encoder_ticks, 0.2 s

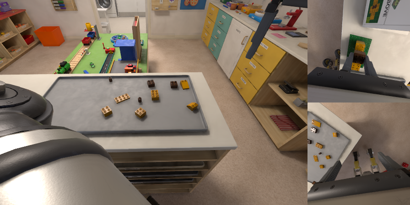R joints 125 10 -95 80 -56 98 -109, 404 8 317, 0 0 -100, 0 -100 0, 110. L joints 56 136 -107 65 -48 67 -134, -101 714 107, -1 0 -100, 77 63 -1, 30. Torso joints 355. Base. Head 40 46. Camera 102 52 429, 53 45 -72, 64 -76 0
3470,2162,971,2957,1407,3157,805,110,2680,3590,833,2791,1507,2810,527,30,355,0,0,2048,2505,2570

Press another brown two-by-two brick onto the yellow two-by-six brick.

3470,2162,970,2957,1407,3157,805,110,2690,3585,821,2793,1505,2798,529,20,355,0,0,2048,2503,2570
